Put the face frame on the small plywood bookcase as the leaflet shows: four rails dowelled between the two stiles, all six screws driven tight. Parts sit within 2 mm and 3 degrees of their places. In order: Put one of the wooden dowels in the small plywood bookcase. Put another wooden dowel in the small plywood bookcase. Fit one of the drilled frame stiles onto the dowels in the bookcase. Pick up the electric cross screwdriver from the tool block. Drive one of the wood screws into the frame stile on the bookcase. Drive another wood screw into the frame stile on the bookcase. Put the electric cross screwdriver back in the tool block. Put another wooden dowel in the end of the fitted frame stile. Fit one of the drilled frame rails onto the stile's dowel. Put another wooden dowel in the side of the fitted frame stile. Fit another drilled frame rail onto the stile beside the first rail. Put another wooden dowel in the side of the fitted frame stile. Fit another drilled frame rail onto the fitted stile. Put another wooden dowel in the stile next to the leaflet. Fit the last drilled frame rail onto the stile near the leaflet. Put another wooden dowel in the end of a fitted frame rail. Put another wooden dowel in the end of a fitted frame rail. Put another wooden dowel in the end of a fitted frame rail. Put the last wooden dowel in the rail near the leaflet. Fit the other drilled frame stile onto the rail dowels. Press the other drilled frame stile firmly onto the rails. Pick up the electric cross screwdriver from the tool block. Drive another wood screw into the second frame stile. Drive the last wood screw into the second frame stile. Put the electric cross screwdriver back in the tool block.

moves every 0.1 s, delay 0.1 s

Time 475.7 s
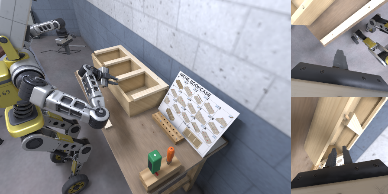C542 R457656455565563542507440579020e447641370 L356645528500600499470499405000e289610541

R523501475518521518500
R523501475518522518500
R522501475517522518500
R522502476517523518500
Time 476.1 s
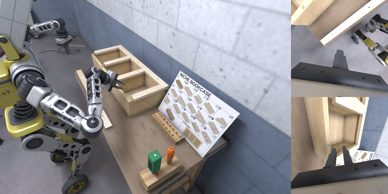C542 R468656443559570540552429547020e443639353 L356645528500600499470499405000e289610541

R523501475516523518500
R523501475516524517500
R522501475515524517500
R522503475514525517500
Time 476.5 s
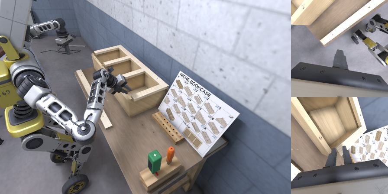C542 R477657433554575537578438511020e440636345 L356645528500600499470499405000e289610541

R521504476514525517500
R520509477514525516500
R519514478513526516500
R518519480513527516500
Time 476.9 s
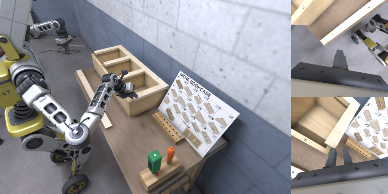C542 R486659423548581535587462468020e437633339 L356645528500600499470499405000e289610541

R516522481512527515500
R515523481511526515500
R514520483510524513500
R511515488507518510500
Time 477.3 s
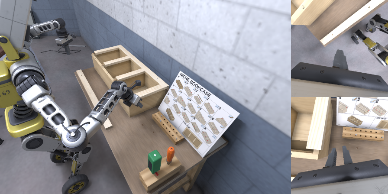C542 R493669415541585531572490431020e435634336 L356645528500600500470499405000e289610541

R507510493504511506500
R503505497502505503500
hold
hold
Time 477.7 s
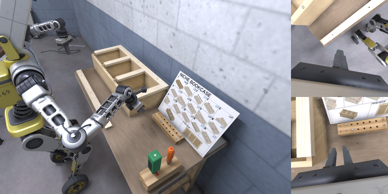C542 R496673412539587531561500421020e434635336 L356645528500600500470499405000e289610541

hold
B505500500
B518500500
B533500500
B541500500
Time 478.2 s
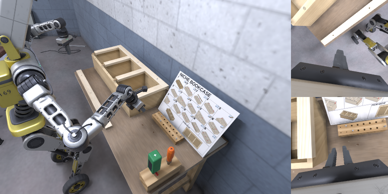C542 R498672414539587531561500421020e436635338 L358644530500600500470500405000e291610543

B539500500
B527500500
R499499499
hold
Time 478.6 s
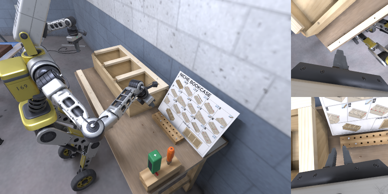C542 R511673424539587530561500421020e449635348 L372645540499600499470499405000e304610553

hold
hold
hold
hold
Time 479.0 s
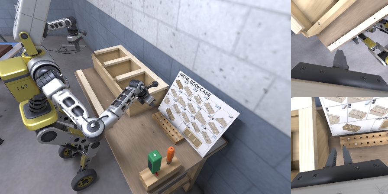C542 R510672423539587530561500421020e449635348 L371645540500600499470499405000e303610552

R505502495
R511504489
R519507480
R526510473
